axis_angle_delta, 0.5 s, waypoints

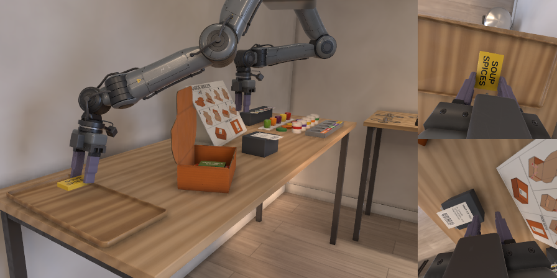R 176 -159 178, 0 -1 -100, 85 -53 0, 34. L 487 515 73, 9 26 -96, 94 -34 0, 49. Base. Camera -79 1260 402, 26 -93 -24, -96 -28 2

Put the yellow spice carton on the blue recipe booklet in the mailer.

right position: 0.0 0.0 0.0
left position: -2.0 0.2 2.7; rotation: 0.00 0.00 -1.00 4.7; gripper: 4.5
base: 0.0 0.0 0.0
